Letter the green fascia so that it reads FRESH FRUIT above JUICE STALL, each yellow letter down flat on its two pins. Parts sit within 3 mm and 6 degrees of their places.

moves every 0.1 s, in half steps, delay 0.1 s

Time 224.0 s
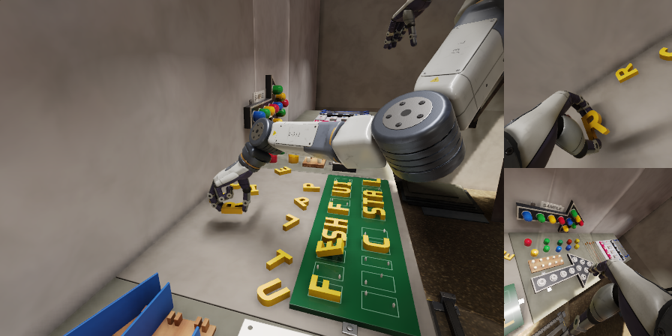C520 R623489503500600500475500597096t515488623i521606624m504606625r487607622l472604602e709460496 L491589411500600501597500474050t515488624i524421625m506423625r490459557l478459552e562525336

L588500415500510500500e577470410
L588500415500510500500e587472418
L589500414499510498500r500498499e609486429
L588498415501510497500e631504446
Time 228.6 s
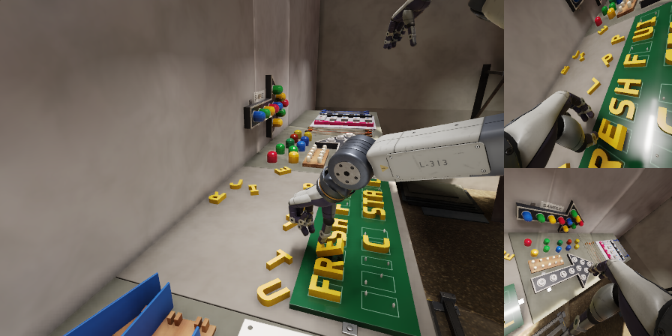C520 R623489503500600500475500597096t515488623i521606624m504606625r487607622l472604602e709460496 L532589387501600499535499406023t515473624i524435626m506433625r490460566l479461560e595513310

L487500570501572502500t501493499i500503499m500504499r500500499e446572559
L485500571503574501500t500499500i500499500m500501500r500500501e433562561
L485504571502574499500l500500501e412536560
L485504571500574500500
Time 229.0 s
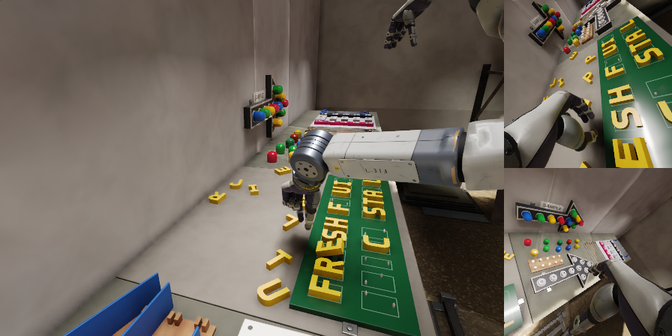C520 R623489503500600500475500597096t515488623i521606624m504606625r487607622l472604602e709460496 L530589399501600500493500400020t515470624i524435625m506435625r490460566l479461559e582524321

L485504571500572500500
L485504571501572502500
L486506568500570500500
L487510563500564500500
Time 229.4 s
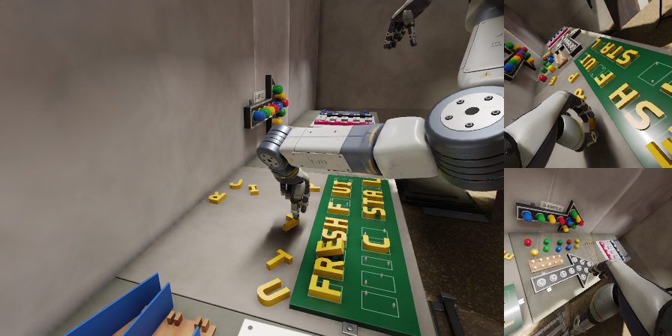C520 R623489503500600500475500597096t515488623i521606624m504606625r487607622l472604602e709460496 L527590412500600500448500415021t515471624i524435625m506435625r490460567l478461560e563524334

L489514553500552500500
L492516534500536500500
L496516521500522500500
L499512510502510499500
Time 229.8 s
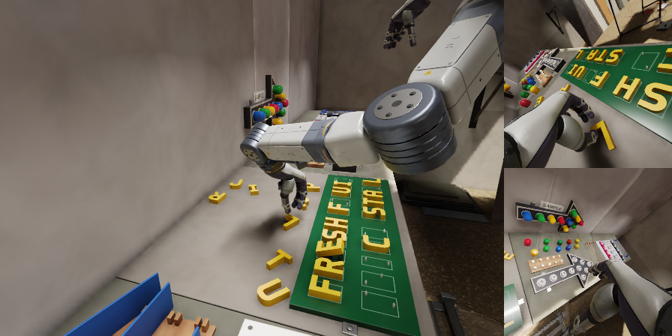C520 R623489503500600500475500597096t515488623i521606624m504606625r487607622l472604602e709460496 L525593421500600499426500433021t515471624i524435625m506435625r490460567l479461560e553524346

hold
hold
hold
hold
L501514497498500501500
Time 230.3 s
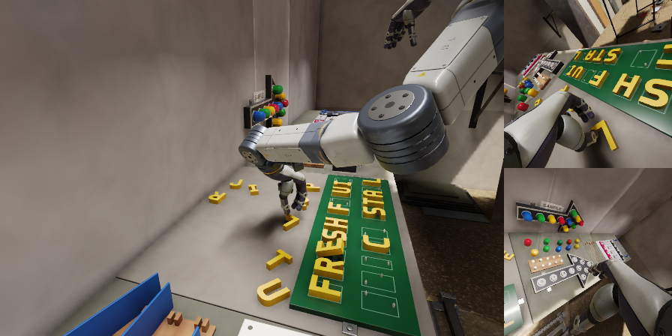C520 R623489503500600500475500597096t515488623i521606624m504606625r487607622l472604602e709460496 L525594421501600500425501433021t515471624i524435625m506435625r490460567l479461560e553525347

L501526497499500503500
L501534497
L500530500t500496500i500505500m500505500
L500524500
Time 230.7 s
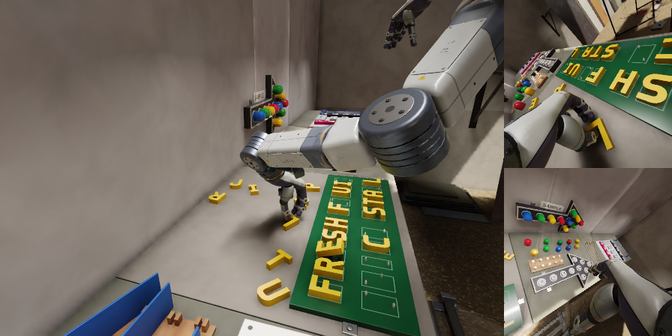C520 R623489503500600500475500597096t515488623i521606624m504606625r487607622l472604602e709460496 L525599420500600500425500433020t515471624i524435626m506436625r490460567l479461560e554527348

L500516500t500496500i500506500m500505500
Lt500496500i500506500m500505500
Li500506500m500505500
Lt500496500i500506500m500505500
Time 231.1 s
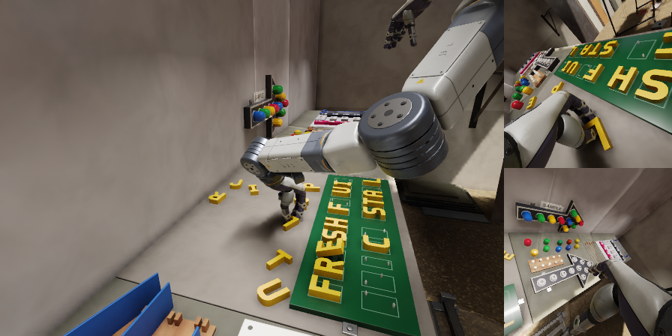C520 R623489503500600500475500597096t515488623i521606624m504606625r487607622l472604602e709460496 L526601421500600500425500433009t515466624i524442626m506442626r490460567l479461560e554527349

Lt500499500i500502500m500501500
Lt500493498i499503498m500502498r500500499l500500499
L499498498t501487495i498506497m500505497r500500497l501500497
L499486498t502484494i498508497m499507496
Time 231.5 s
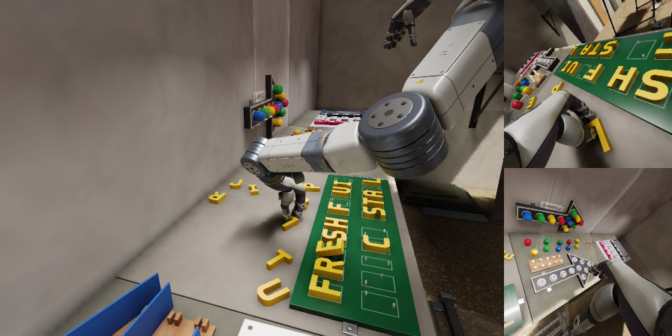C520 R623489503500600500475500597096t515488623i521606624m504606625r487607622l472604602e709460496 L526601420500600500425500433006t515465624i524444625m507443625r490460565l479461558e554527349

L504468502500502500500r500500497
L514450508500506500500m499508496r500500497l501500497
L536446519500514500500i498509497m500508497r500500497
L563456533500526500500r500500497
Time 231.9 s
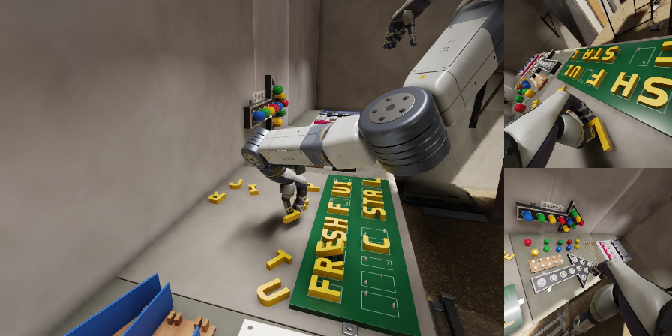C520 R623489503500600500475500597096t515488623i521606624m504606625r487607622l472604602e709460496 L528593422499600500423499436006t515465624i524444626m506444625r490460562l479461555e553525346

L586472545499534498500m500507497r500500497l500500498
L594488552499538498500
L597496553499540498500r500499497l500500498
L599500552500542500500
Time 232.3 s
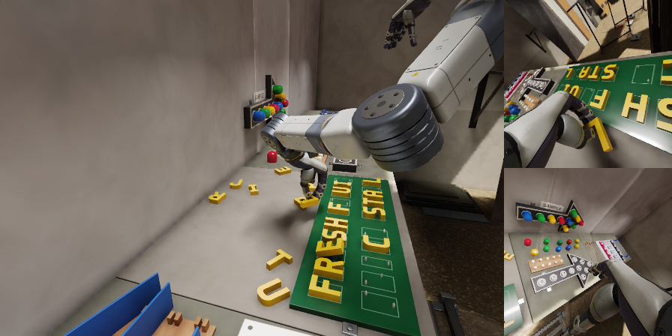C520 R623489503500600500475500597096t515488623i521606624m504606625r487607622l472604602e709460496 L548590432500600499408499460006t515465624i523444626m506444625r491460558l479461553e551525351

L599500552500540500500
L599498552499540498500r499499499l500499499
L598498550499540498500
L598498550500540500500
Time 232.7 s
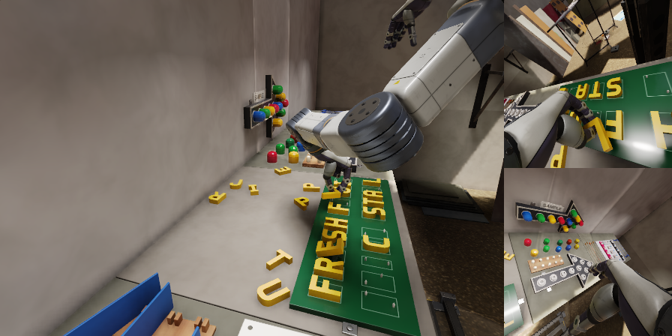C520 R623489503500600500475500597096t515488623i521606624m504606625r487607622l472604602e709460496 L567589441499600499401499486006t515465624i523444626m506444625r490459557l479460552e550529361

L599500552500540500500r500499499l500499499
L599500552499540498500
L599502552499540498500
L596504551500540500500
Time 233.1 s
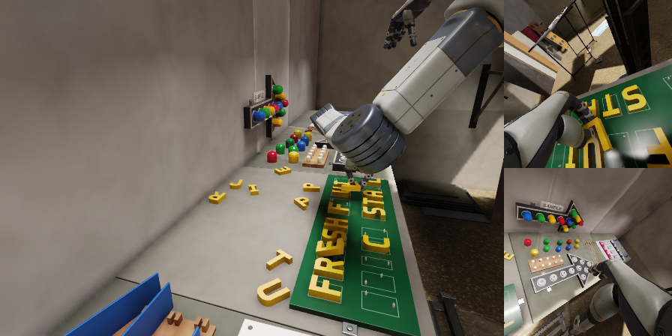C520 R623489503500600500475500597096t515488623i521606624m504606625r487607622l472604602e709460496 L583590450499600498400499509006t515465624i523444626m506444625r490458556l478459551e553537377

L591508550500538500500
L579510542500532500500
L562516532499524498500
L539520519500516500500
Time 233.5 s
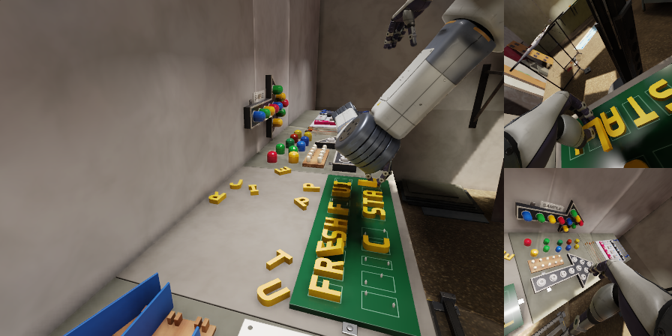C520 R623489503500600500475500597096t515488623i521606624m504606625r487607622l472604602e709460496 L599591458498600498405499531006t515465624i523444626m506444625r490458556l478459551e560542392

L520518511
L509508504500504500500
L503502501
hold
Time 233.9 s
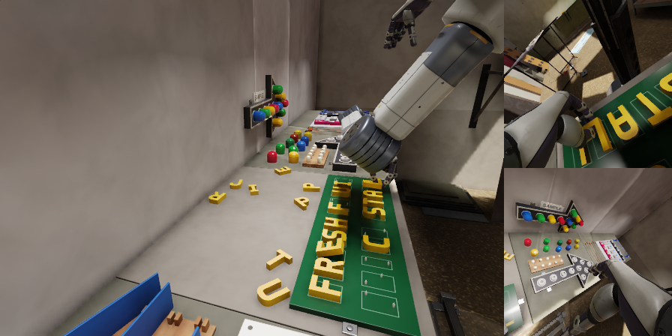C520 R623489503500600500475500597096t515488623i521606624m504606625r487607622l472604602e709460496 L602594459498600498406499535006t515465624i523444626m506444625r490458556l478459551e562543395

hold
L498504501495500487500
L498508504491502475500
L498512504490502478500
L499512503
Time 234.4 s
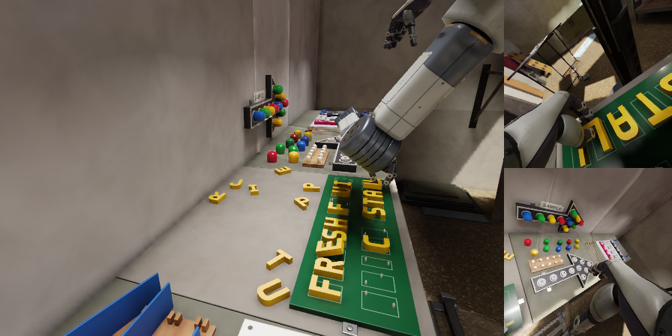C520 R623489503500600500475500597096t515488623i521606624m504606625r487607622l472604602e709460496 L602595459508600494407510535006t515465624i523444626m506444625r490458556l478459551e563544396

L500510500
L500510500
L502512499
L500514500
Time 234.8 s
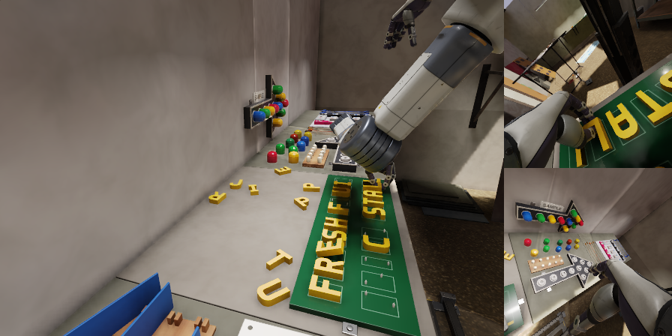C520 R623489503500600500475500597096t515488623i521606624m504606625r487607622l472604602e709460496 L602597459510599493407512536006t515465624i523444626m506444625r490458556l478459551e563544397

L500516500
L500516500
L501516497t500487496r500499499l500499500
L501516497
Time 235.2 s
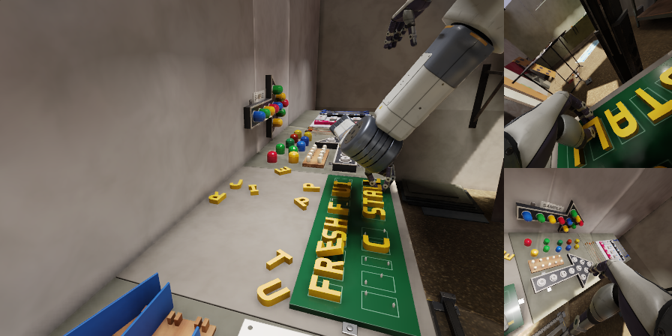C520 R623489502500600500475500597096t515488623i521606624m504606625r487607622l472604602e709460496 L602598460510599493407511535005t516464623i524443626m506443625r490458556l478459551e564544397

hold
hold
L501512497t500493498i499505498m500504498
L501508497t500501500i500501500m500501500
L501506497t500502500i500498500m500498500
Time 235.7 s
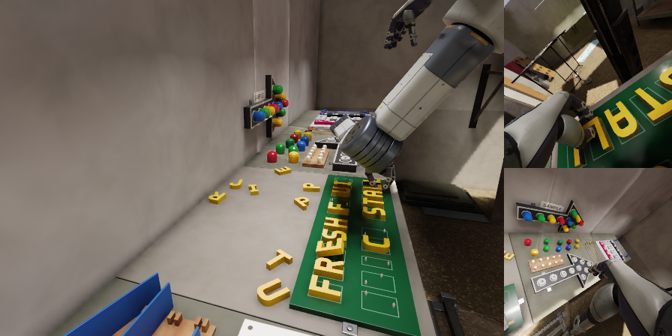C520 R623489502500600500475500597096t515488623i521606624m504606625r487607622l472604602e709460496 L602598460509599493407511536006t516464623i524443626m507443625r490457556l478458551e563544397

L499504498t500504500i500496500m500496500
L499502498t500505501i500496500m500496500
L499498498t500504501m500497500
L499490498t500505501
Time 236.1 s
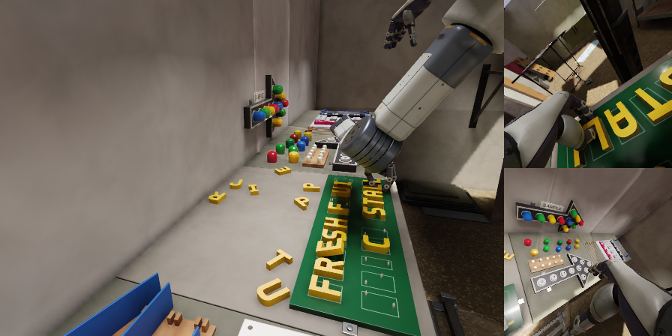C520 R623489503500600500475500597096t515488623i521606624m504606625r487607622l472604602e709460496 L602598460510599493407512536012t516466623i524439626m507439626r490457556l478458551e563544397

L497478499500498500500t500509501i499492500m500494500r500501501l500501501
L485464502500492500500t500519501i499481499m500482500r500501502l501502504
L467454503500480500500t500524501i500477500m500476500r500502506l500501503
L431462505499462503500t499518500i500481499m500480500r500501504l501502506e475486464
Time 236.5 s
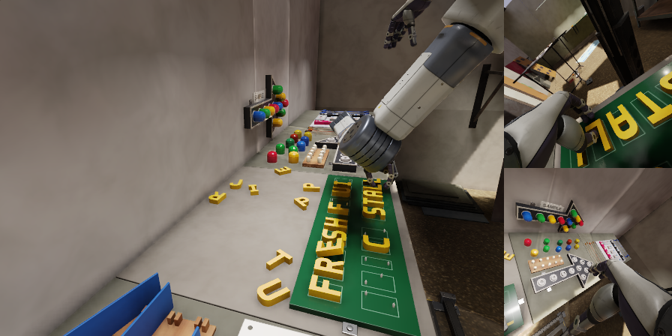C520 R623489503500600500475500597096t515488623i521606624m504606625r487607622l472604602e709460496 L600593460510599493406511533038t516480625i523427626m507427626r490458557l478459553e561543395

L403476507498444504500r500503504l500500503
L385490508498434504500r500502503l500500503
L381498510498432504500t500501500r500501503l500500502
L381502510498432504500r500500502
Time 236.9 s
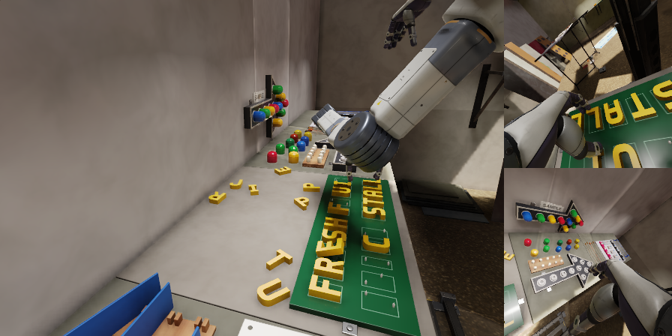C520 R623489503500600500475500597096t515488623i521606624m504606625r487607622l472604602e709460496 L582589461510599496401510497066t515493624i523412625m507412626r490461563l478460557e555539385

L381502510495432503500r500500502
L384502511495432503500r500500502l501500501
L382502512497432502500r500499501
L384504511497434502500r500499501l500501501
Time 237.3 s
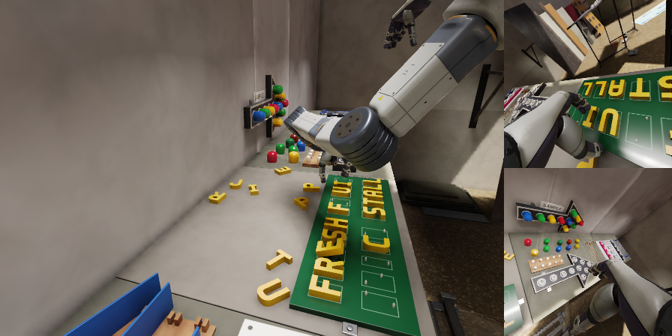C520 R623489503500600500475500597096t515488623i521606624m504606625r487607622l472604602e709460496 L560589464510599497412507453066t515494625i523412625m507412626r490461565l479460559e552536379

L383502509497434502500
L383502509495434503500
L384502511494432501500
L384502511496432500500
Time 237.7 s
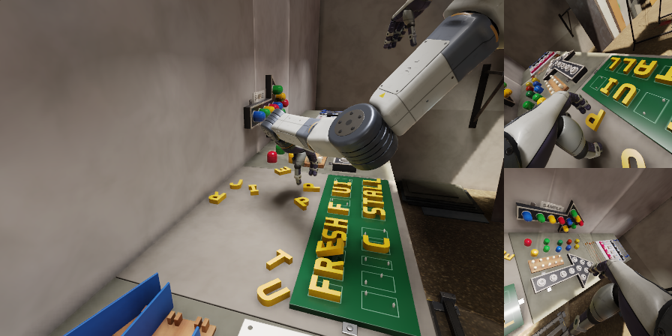C520 R623489503500600500475500597096t515488623i521606624m504606625r487607622l472604602e709460496 L537589466511599498441505420066t515494625i523412625m507412626r490460566l478461560e551534378

L384504511496432500500
L381504510496432500500
L384508511496434500500
L398510510497442499500
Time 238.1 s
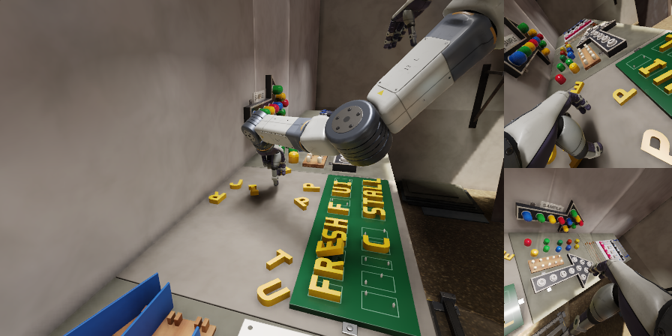C520 R623489503500600500475500597096t515488623i521606624m504606625r487607622l472604602e709460496 L512590468512599500487502401066t515494625i523412625m507412626r490460566l478461560e549533381

L415514509497450499500
L442518508497466499500
L466518505498478501500
L486514503
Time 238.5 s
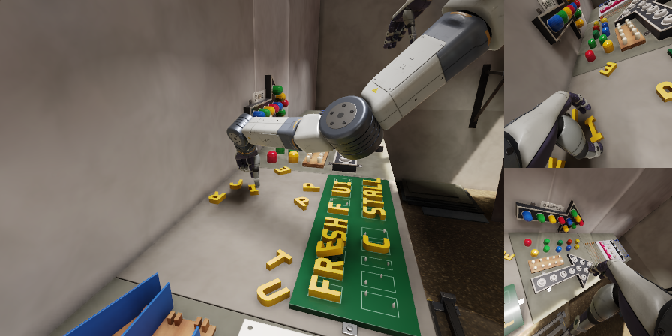C520 R623489503500600500475500597096t515488623i521606624m504606625r487607622l472604602e709460496 L499593470513599502513500401066t515494625i523412625m507412626r490460566l478461560e548532386

L494506501499496503500
hold
hold
hold
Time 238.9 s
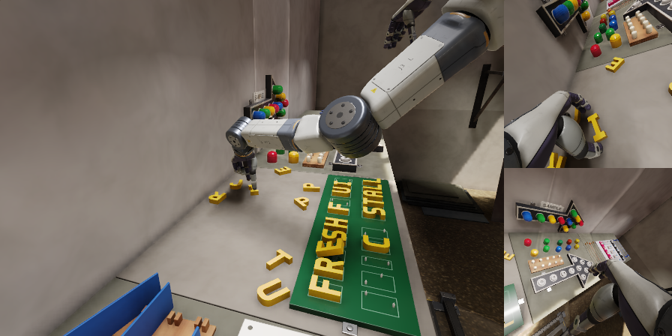C520 R623489503500600500475500597096t515488623i521606624m504606625r487607622l472604602e709460496 L498594470512599502515500401066t515494625i523412625m507412626r490460566l478461560e548532386

L501512502
L503524505
L503532505
L502530503t500495500i501506500m500506500
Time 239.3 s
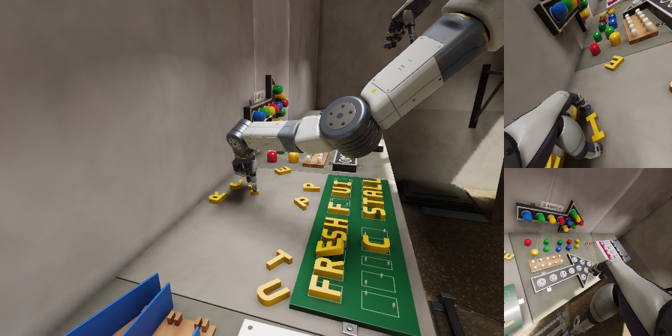C520 R623489503500600500475500597096t515488623i521606624m504606625r487607622l472604602e709460496 L499598471512599502515500401066t515494625i523412625m507412626r490460566l478461560e549533388

L501524502t500489500i501512500m500512500
L501516502t500489500i500512500m500512500
Lt500498500i500501500m500501499
Lt500492499i499501500m499501499r500500499l501499498
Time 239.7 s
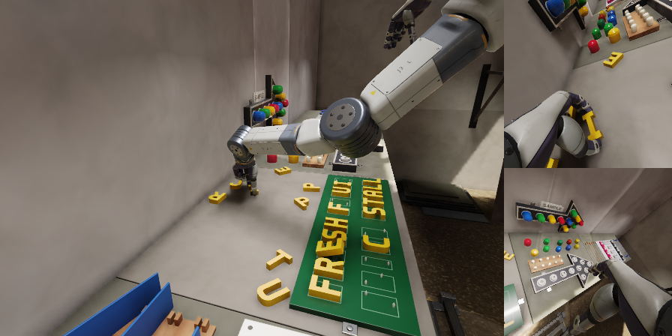C520 R623489503500600500475500597096t515488623i521606624m504606625r487607622l472604602e709460496 L499600471512599502515501401052t515488625i524421625m507421626r490460566l478461560e550534390

Lt501486498i499504499m499504498r500500497
Lt501484498i499507499m500507498l501499497
Lt501484498i500509499m500509498r500500497
L500496500i500509499r500500497l500500498
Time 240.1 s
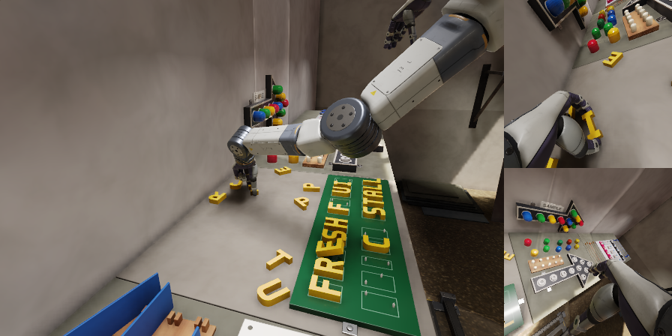C520 R623489503500600500475500597096t515488623i521606624m504606625r487607622l472604602e709460496 L499601471512599502515500401050t515486624i524420625m506420625r490460562l479460557e550534390

L500486500r500500497l500500498
L503468494500504500500r500500497l500500498
L508450486500510500500
L523444464500524500500m500508499r500499497l500499498
